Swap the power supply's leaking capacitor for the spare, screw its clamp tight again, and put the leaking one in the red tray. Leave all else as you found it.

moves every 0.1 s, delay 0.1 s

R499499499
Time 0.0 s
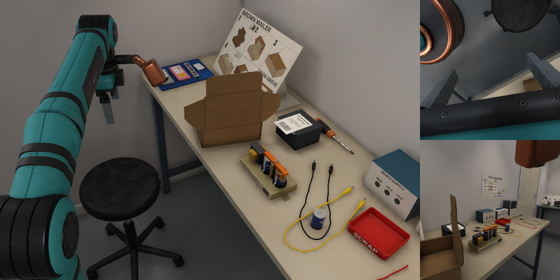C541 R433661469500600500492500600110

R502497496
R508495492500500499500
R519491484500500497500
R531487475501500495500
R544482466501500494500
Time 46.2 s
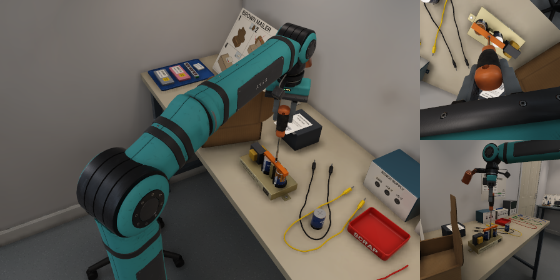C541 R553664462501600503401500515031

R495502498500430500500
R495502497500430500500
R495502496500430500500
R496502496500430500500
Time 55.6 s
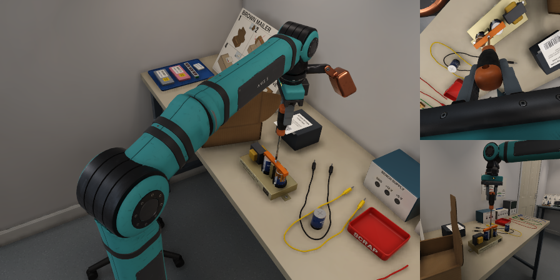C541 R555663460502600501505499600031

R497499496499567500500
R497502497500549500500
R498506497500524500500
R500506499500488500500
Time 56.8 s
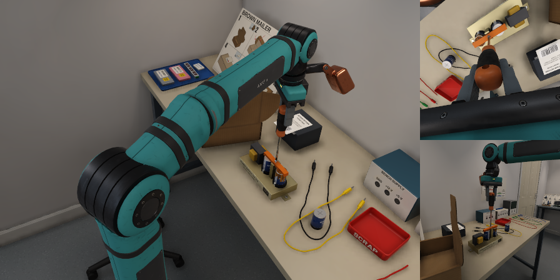C541 R555664461502600501472500596031

R496502502500430500500
R495502501500431500500
R495502500500431500500
R495502499500431500500
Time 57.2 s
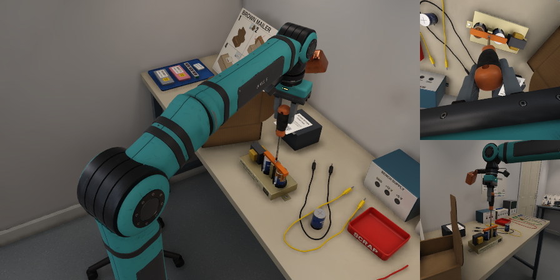C541 R554664462501600502411500546031

R495502499500431500500
R495502498500430500500
R495502497500430500500
R495502496500430500500
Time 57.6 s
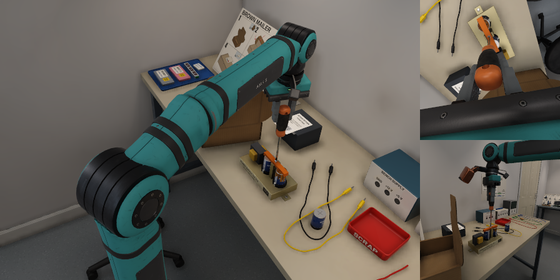C541 R552664462499600503405500468031

R496502496500431500500
R497502495500431500500
R498502495499431500500
R498502495499431500500
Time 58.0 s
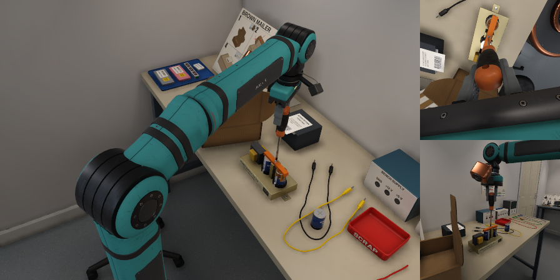C541 R551664461498600502457500410031

R499502495499433499500
R499502496500451500500
R499502497500472500500
hold
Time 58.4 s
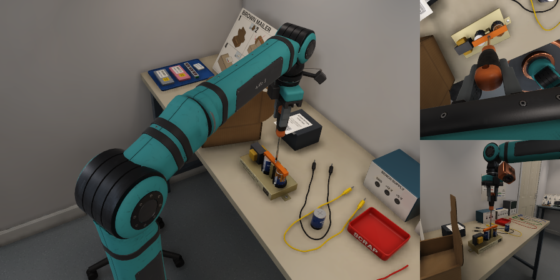C541 R551664460498600500531500405031

hold
hold
R499495499
R499488499
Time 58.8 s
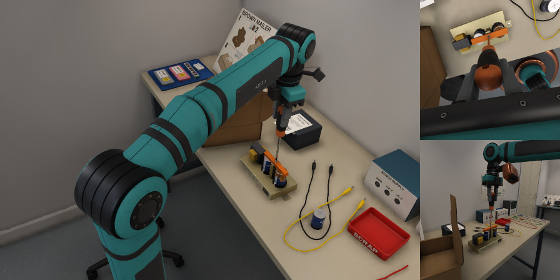C541 R551664459498600499539500408031

R499483499
R498482498500502500500
R494488496499509503500
R489493494498518506500
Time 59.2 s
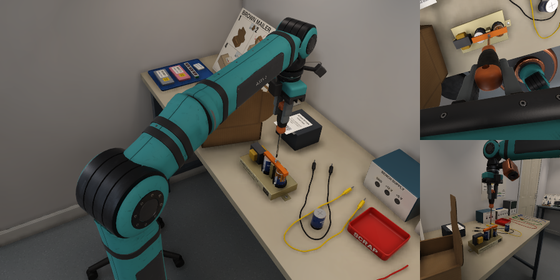C541 R551660459497600499539500408031

R480497490498533512500
R473500487499545517500
R467506486501556520500
R466516486505561522500
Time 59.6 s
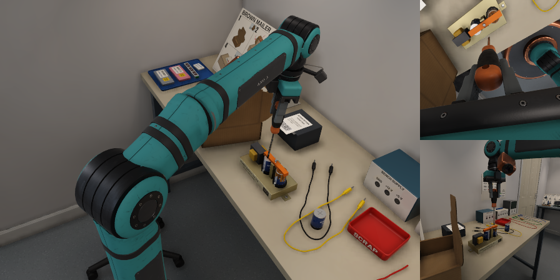C541 R546659457486599499507500400031

R466532488508562521500
R469546489512559519500
R473557491513553515500
R479560493512544511500
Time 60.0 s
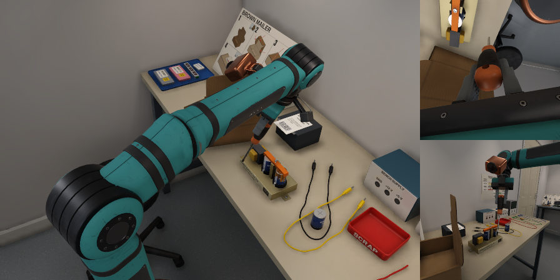C541 R535668453469592523440500420031

R487557494509531506500
R495552492504518502500
R505547483496508497500
R513543471488503493500
